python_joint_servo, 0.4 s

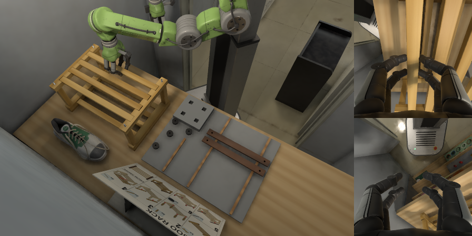R joints -17 -55 37 127 125 141 52, 221 -156 145, 0 0 -100, 0 100 0, 42, tips 18 -29 147, 18 29 147, -18 29 147, -18 -28 147. L joints -18 -18 72 56 122 144 -1, 465 77 188, 0 2 -100, 79 61 1, 20, tips 18 18 146, 18 -18 146, -18 -18 146, -18 18 146. Torso joints 830. Base. Camera 436 849 1024, -13 -48 -87, -94 33 -4
right.servo_j([-0.289, -0.953, 0.647, 2.222, 2.183, 2.466, 0.901])
right.gripper.move(0.042)
right.move_thumb(0.018, -0.029, 0.147)
right.move_index(0.018, 0.029, 0.147)
right.move_middle(-0.018, 0.029, 0.147)
right.move_ring(-0.018, -0.028, 0.147)
left.servo_j([-0.315, -0.310, 1.252, 0.986, 2.127, 2.512, -0.025])
left.gripper.move(0.020)
left.move_thumb(0.018, 0.018, 0.146)
left.move_index(0.018, -0.018, 0.146)
left.move_middle(-0.018, -0.018, 0.146)
left.move_ring(-0.018, 0.018, 0.146)
torso.move(0.830)
base.move(0.000, 0.000, 0.000)

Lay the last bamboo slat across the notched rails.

right.servo_j([-0.289, -0.953, 0.647, 2.221, 2.182, 2.467, 0.901])
right.move_index(0.018, 0.030, 0.147)
left.servo_j([-0.316, -0.311, 1.251, 0.989, 2.127, 2.511, -0.021])
left.gripper.move(0.026)
left.move_thumb(0.018, 0.021, 0.146)
left.move_index(0.018, -0.022, 0.146)
left.move_middle(-0.018, -0.022, 0.146)
left.move_ring(-0.018, 0.021, 0.146)
base.move(0.000, 0.000, -0.001)
